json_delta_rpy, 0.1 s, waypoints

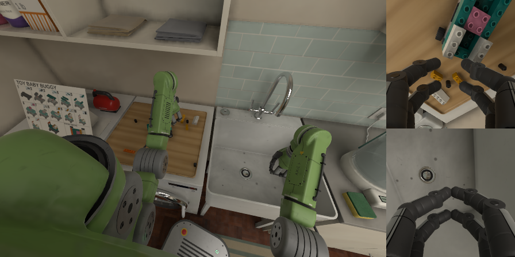R 511 -180 67, 0 0 -100, -99 -13 0, 0, tips 18 -5 146, 18 8 146, -18 7 146, -18 -7 146. L 533 378 129, 14 8 -99, 38 91 12, 27, tips 19 21 147, 18 -21 147, -18 -21 146, -18 21 146. Base. Camera 103 56 691, 58 26 -77, 43 -90 1

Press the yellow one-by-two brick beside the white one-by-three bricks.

{"right": {"position": {"x": -0.2, "y": 0.0, "z": 0.1}, "rotation": {"roll": -0.2, "pitch": 0.1, "yaw": -0.1}, "grip": 0.01, "thumb": {"thumb_x": 0.0, "thumb_y": 2.3, "thumb_z": -2.0}, "index": {"index_x": 0.0, "index_y": -4.1, "index_z": -1.8}, "middle": {"middle_x": 0.0, "middle_y": -3.2, "middle_z": -2.0}, "ring": {"ring_x": 0.0, "ring_y": 3.8, "ring_z": -1.5}}, "left": {"position": {"x": 56.2, "y": -35.1, "z": -21.1}, "rotation": {"roll": -9.8, "pitch": -16.3, "yaw": 40.5}, "thumb": {"thumb_x": 0.0, "thumb_y": 0.3, "thumb_z": -0.3}, "index": {"index_x": 0.0, "index_y": 0.5, "index_z": 0.2}, "middle": {"middle_x": 0.0, "middle_y": -0.3, "middle_z": 0.1}, "ring": {"ring_x": 0.0, "ring_y": 0.2, "ring_z": 0.1}}, "base": {"forward": 0.1, "left": -0.1, "turn_left": 0.0}}
